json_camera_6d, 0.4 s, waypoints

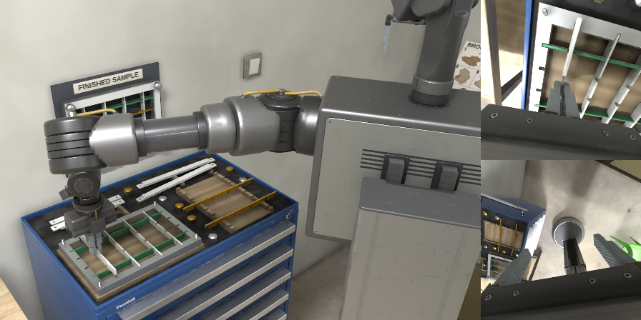R 427 -274 1237, -3 87 49, 96 15 -22, 110. L -362 222 1225, -3 87 49, 75 -30 59, 4. Base. Camera 850, 3 -87 -49
{"right": {"position": [0.427, -0.274, 1.237], "rotation": [0.264, -0.464, 0.845, 0.964, 0.151, -0.218], "gripper": 0.110}, "left": {"position": [-0.362, 0.222, 1.225], "rotation": [-0.659, -0.382, 0.648, 0.751, -0.304, 0.586], "gripper": 0.004}, "base": [0.000, 0.000, 0.000]}

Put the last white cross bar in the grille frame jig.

{"right": {"position": [0.427, -0.274, 1.237], "rotation": [0.264, -0.465, 0.845, 0.964, 0.152, -0.218], "gripper": 0.110}, "left": {"position": [-0.361, 0.224, 1.227], "rotation": [-0.662, -0.381, 0.646, 0.749, -0.303, 0.589], "gripper": 0.000}, "base": [0.000, 0.000, 0.000]}
